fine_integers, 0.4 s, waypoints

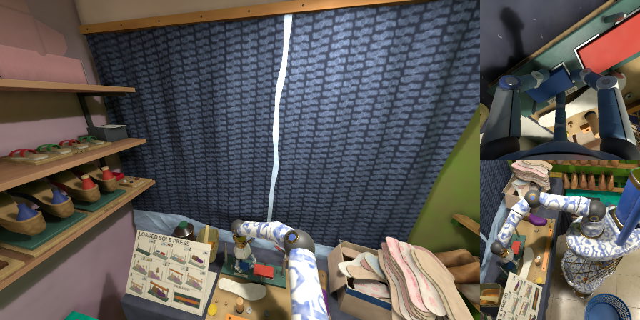R 603 -29 800, -7 -13 -99, -100 -6 8, 38, tips 0 -28 146, 23 13 146, -23 14 147. Base. Head -13 21. Camera 31 130 1633, 91 -21 -36, -22 -97 0
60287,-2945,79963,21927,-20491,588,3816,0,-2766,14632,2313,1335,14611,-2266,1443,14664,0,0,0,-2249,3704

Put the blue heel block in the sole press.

60261,-2947,79581,21932,-20492,596,2349,0,-1811,14279,2309,1324,14615,-1398,225,14137,-1,-1,0,-2249,3704
